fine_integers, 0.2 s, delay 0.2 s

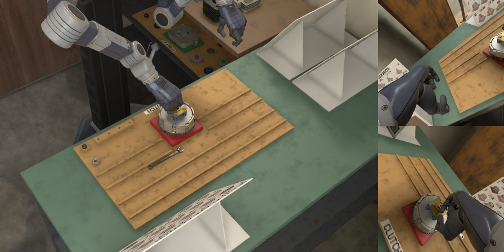R 427 -49 109, 3 3 -100, 88 48 4, 0, tips 17 35 107, 19 55 109, 7 44 66, -10 42 59, -22 41 54. L 362 259 202, 0 0 -100, -100 0 0, 24, tips 16 -20 106, 16 -74 108, 6 -44 74, -10 -40 66, -22 -39 59. Base. Camera 1306 -699 1303, -49 42 -76, 61 79 3
42736,-4943,10862,15931,26917,606,0,1695,3502,10666,1857,5540,10908,679,4448,6578,-991,4163,5909,-2177,4087,5353,36211,25887,20215,-22264,22158,-72,2398,1614,-2019,10644,1627,-7442,10788,616,-4393,7391,-973,-4046,6614,-2153,-3898,5948,0,0,0

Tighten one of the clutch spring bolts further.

42543,-5143,10712,22757,21346,393,0,1962,5107,9674,2243,3854,9714,678,4463,6546,-989,4243,5747,-2083,4108,5229,36244,25896,20224,-22259,22148,-60,2443,1615,-2014,10645,1589,-7446,10822,617,-4394,7401,-976,-4052,6621,-2134,-3896,5953,-13,1,0
